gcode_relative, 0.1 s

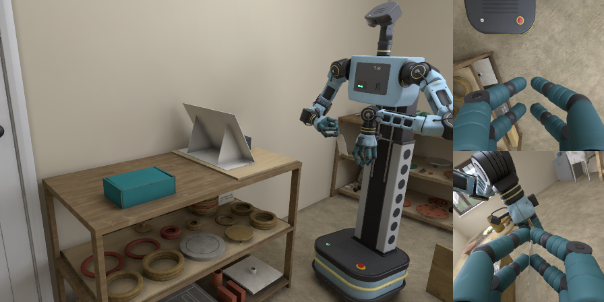R 308 -1 199, 3 99 -15, 88 -10 -47, 0, tips 19 -5 130, 19 9 130, -19 8 131, -19 -5 131. L 303 176 91, 0 0 -100, 0 100 0, 4, tips 19 10 131, 19 -10 131, -19 -10 131, -19 10 131. Base. Camera 1546 1167 565, -46 -84 -28, -88 48 2

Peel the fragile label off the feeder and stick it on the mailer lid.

T1 G91 G1 X-0.3 Y-0.3 Z0.1 A0.0 B0.0 C0.0 S0.2
T2 G91 G1 X0.0 Y0.0 Z0.0 A0.0 B0.0 C0.0 S4.3
M100 (base) -0.4 1.7 0.0
